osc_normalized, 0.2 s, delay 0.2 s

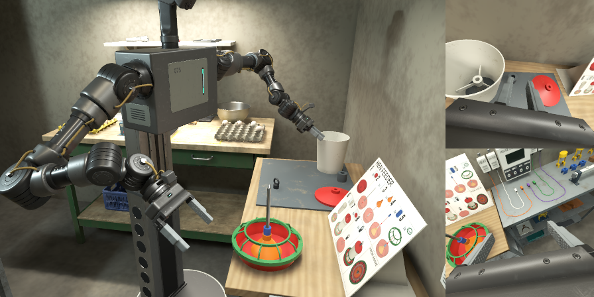R 460 -395 248, 78 12 -62, 16 -99 0, 110. L 464 547 215, 82 7 -57, 14 -99 8, 27. Base. Camera 882 -897 713, -52 77 -36, 83 56 -1

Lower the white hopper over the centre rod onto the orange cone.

[0.000, 0.000, 0.000, 0.000, 0.000, 0.000, -1.00, -0.036, 0.294, 0.046, 0.001, -0.001, 0.108, 0.50, 0.000, 0.000, 0.000]
